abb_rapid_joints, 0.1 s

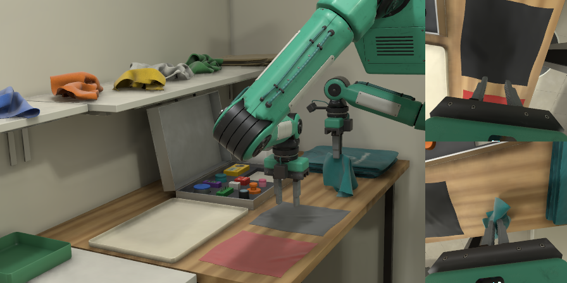R joints -20 7 -2 128 6 -108 5, 312 -258 127, 0 0 -100, 2 -100 0, 8. L joints 35 35 -87 115 37 -78 -10, 333 91 76, 1 -7 -100, -100 3 -1, 40. Torso joints 843. Base. Camera -279 1518 585, 50 -84 -21, -87 -50 -4
T_ROB_R: MoveAbsJ [-19.9,6.6,-2.2,127.9,6.0,-107.8,5.3], vmax, fine, tool0;
T_ROB_R: g_MoveTo 7.9;
T_ROB_L: MoveAbsJ [35.1,35.4,-87.2,114.6,37.1,-78.5,-10.0], vmax, fine, tool0;
T_ROB_L: g_MoveTo 39.9;
Set_torso [843.0];
Set_base [0.0,0.0,0.0];

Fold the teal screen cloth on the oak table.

T_ROB_R: MoveAbsJ [-17.4,6.6,-2.2,126.6,6.3,-108.9,5.2], vmax, fine, tool0;
T_ROB_R: g_MoveTo 6.5;
Set_base [0.0,0.2,0.0];
